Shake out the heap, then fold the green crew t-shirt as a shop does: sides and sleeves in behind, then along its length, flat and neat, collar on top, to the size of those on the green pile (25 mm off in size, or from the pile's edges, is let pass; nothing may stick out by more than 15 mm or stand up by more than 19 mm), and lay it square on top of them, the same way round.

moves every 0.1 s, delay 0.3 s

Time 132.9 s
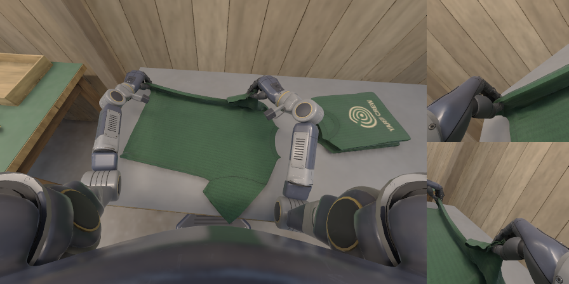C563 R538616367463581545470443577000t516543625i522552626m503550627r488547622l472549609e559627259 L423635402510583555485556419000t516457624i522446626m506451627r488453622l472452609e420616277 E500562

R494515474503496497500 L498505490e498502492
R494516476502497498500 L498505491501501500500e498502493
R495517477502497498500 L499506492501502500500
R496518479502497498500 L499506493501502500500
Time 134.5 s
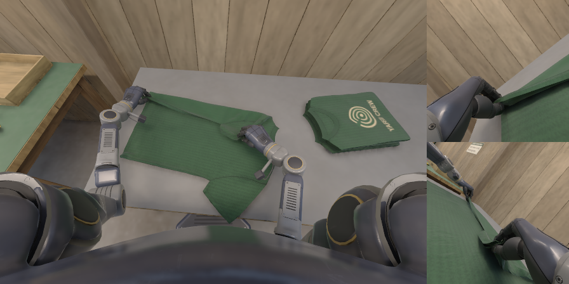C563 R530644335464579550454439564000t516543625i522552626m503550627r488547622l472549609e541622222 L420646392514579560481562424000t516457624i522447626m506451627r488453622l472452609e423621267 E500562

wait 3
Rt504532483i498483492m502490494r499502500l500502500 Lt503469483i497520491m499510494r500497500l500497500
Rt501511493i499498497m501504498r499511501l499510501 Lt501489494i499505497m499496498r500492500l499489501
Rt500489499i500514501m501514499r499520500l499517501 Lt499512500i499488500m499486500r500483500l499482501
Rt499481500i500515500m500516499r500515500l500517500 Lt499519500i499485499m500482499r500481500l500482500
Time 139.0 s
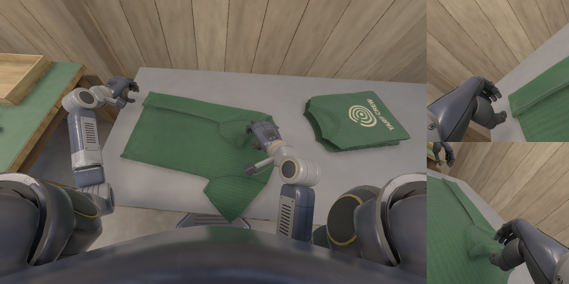C563 R535625323491593536476463590030t515524624i521569625m504569625r488570622l472572609e537617211 L414628378509593536479537410030t515476624i521430625m504431625r488430622l472429609e416618266 E500562

B450532476
B447534474
B447534474
B449533475
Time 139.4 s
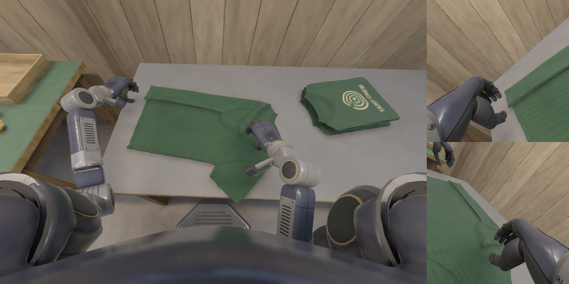C563 R535625323491593536476463590030t515524624i521569625m504569625r488570622l472572609e537617212 L414627378509593536479537410030t515476624i521430625m504431625r488430622l472429609e416618267 E500562

B453531477
B458527479
B465522482
L502500501 B474517487
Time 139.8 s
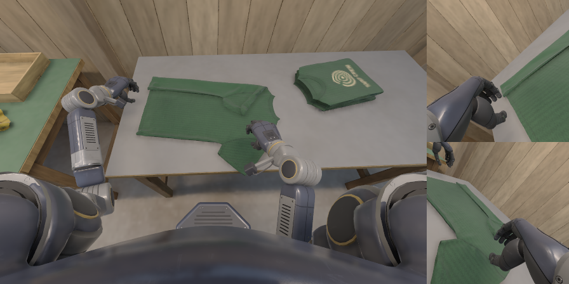C562 R536625324491593536476463590030t515524624i521569625m504569625r488570622l472572609e538617213 L414627379509593536479538410030t515476624i521430625m504431625r488430622l472429609e416618268 E500562

B484511492
B493504497
hold
hold
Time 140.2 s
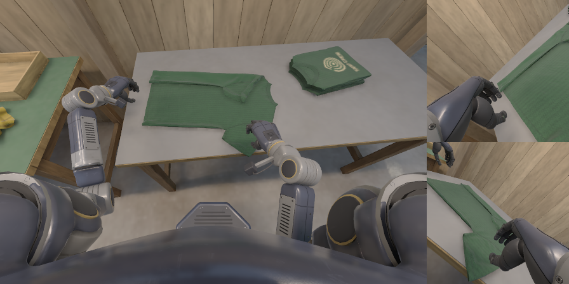C562 R536625324491593536476463590030t515524624i521569625m504569625r488570622l472572609e538617214 L415627379509593537479538410030t515476624i521430625m504431625r488430622l472429609e417618269 E500562

hold
hold
hold
hold
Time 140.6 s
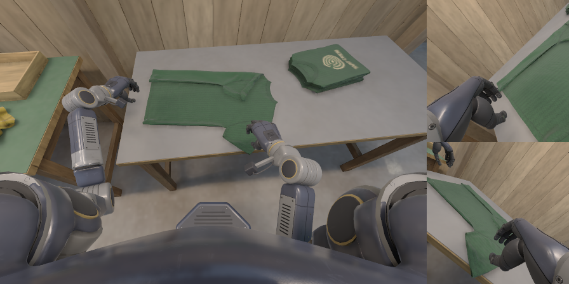C563 R536625324491593536476463590030t515524624i521569625m504569625r488570622l472572609e537617212 L415627379509593536478537410030t515476624i521430625m504431625r488430622l472429609e416618267 E500562

hold
hold
R501501502497502500500 L505499493498498501500t500498500i500501500r500501500
R501502505494504499500 L509501487495496501500t501491498i500505499m500502499
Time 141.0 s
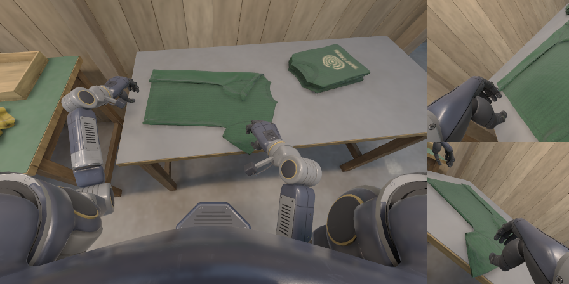C562 R536625324491593536476463590030t515524624i521569625m504569625r488570622l472572609e538617213 L414627379509593536479537410030t515476624i521430625m504431625r488430622l472429609e416618267 E500562

R502507509491506499500 L513506482492494501500t500497500i500501500m500501500
R502513511488507499500 L516511479489493502500t501491498i500505499m500503500
R502519512486508498500 L517516480488492502500t499504501i500498501m500500501
R502524511486509498500 L515520482488492502500
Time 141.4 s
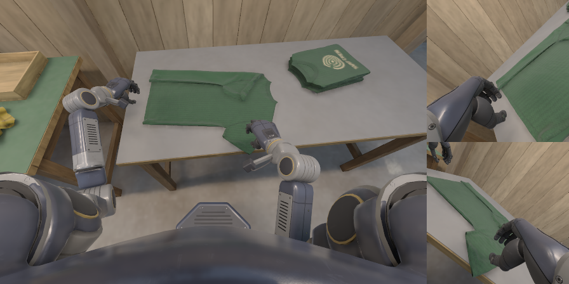C562 R536626325493594532479467592030t515524624i521569625m504569625r488570622l472572609e539619216 L416628376507594533481534408026t515473624i521432625m504431625r488431622l472429609e418619266 E500562

R501528509488508499500 L512525485489493501500
R500530507489507499500 L510527488491495501500
R499528505492505499500 L508526491494498501500
R499524503495503500500 L505522495497500500500
